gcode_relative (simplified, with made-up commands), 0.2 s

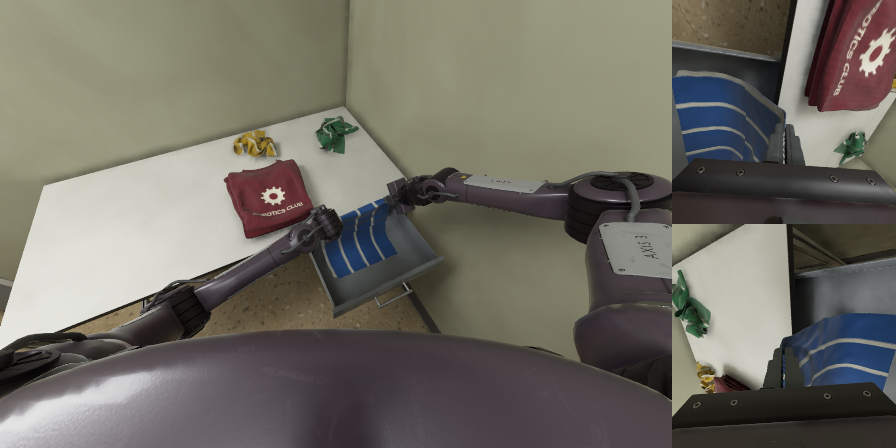R 651 -191 909, 51 25 -82, -74 -36 -57, 2. L 544 42 909, 54 10 -84, 72 45 52, 2. Base. Head 0 57. Camera 126 -1 1566, 54 0 -84, 0 -100 0

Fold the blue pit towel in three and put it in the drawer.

T1 G91 G1 X2.5 Y1.6 Z-10.6 A0.0 B0.0 C0.0 S4.5
T2 G91 G1 X3.3 Y1.5 Z-10.4 A0.4 B0.1 C-0.1 S0.0
